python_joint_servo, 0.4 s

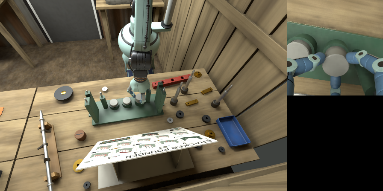R joints 11 29 103 2 39 -83, 467 -96 75, 0 -1 -100, 33 94 -1, 37, tips 0 -26 146, 24 14 146, -22 14 146. Torso joints 238. Base. Camera 872 -172 685, -55 13 -82, 18 98 4
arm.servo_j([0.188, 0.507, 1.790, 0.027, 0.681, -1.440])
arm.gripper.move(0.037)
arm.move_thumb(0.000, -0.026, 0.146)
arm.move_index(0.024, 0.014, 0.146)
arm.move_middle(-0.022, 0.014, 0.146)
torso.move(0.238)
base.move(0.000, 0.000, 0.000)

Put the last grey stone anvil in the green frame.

arm.servo_j([0.185, 0.524, 1.791, 0.027, 0.663, -1.438])
arm.gripper.move(0.022)
arm.move_thumb(0.000, -0.005, 0.137)
arm.move_index(-0.002, -0.001, 0.132)
arm.move_middle(0.003, -0.001, 0.132)
